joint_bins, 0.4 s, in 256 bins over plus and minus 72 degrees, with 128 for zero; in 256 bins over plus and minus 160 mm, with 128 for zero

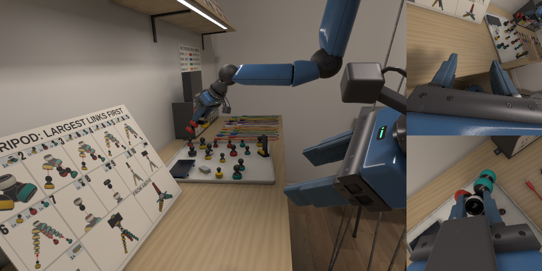R joints 16 5 89 -22 -55 36, 566 -423 974, 51 -46 -72, -70 -71 -4, 33. L joints 43 3 92 60 -103 118, 450 304 1025, 44 -75 -50, -62 -65 43, 60. Torso joints 845. Base. Camera 589 592 1167, -3 -96 -26, -100 5 -8

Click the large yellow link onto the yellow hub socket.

135 130 112 123 151 168 0 128 128 128 128 128 128 162 128 128 128 128
